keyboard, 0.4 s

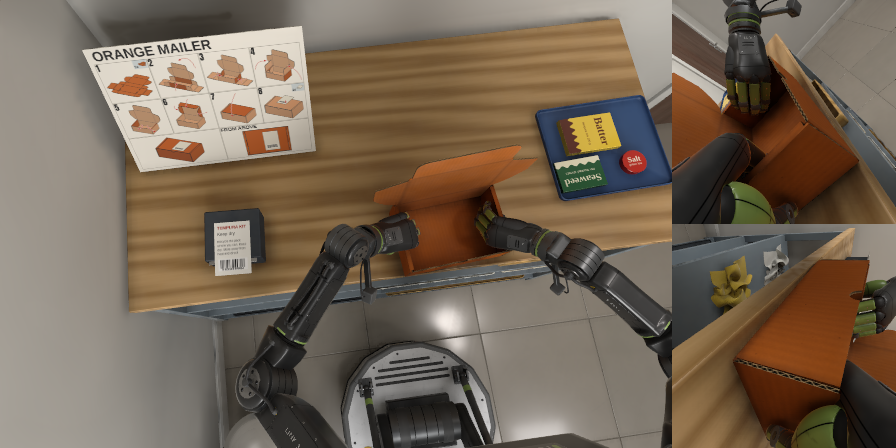R 366 998 271, -3 64 77, -98 12 -13, 3, tips 18 41 123, 21 59 124, 5 59 124, -13 59 121, -27 60 109. L 148 1000 211, 9 98 20, -97 13 -20, 3, tips 14 -41 122, 18 -58 124, 4 -59 125, -13 -60 122, -28 -62 109. Base. Camera 1026, 1 97 24, 100 -1 0

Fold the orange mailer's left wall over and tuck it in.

R> x3 L> r1 w1 i1 q1 j4 x2 thumb -1 2 1 ring 0 3 -2
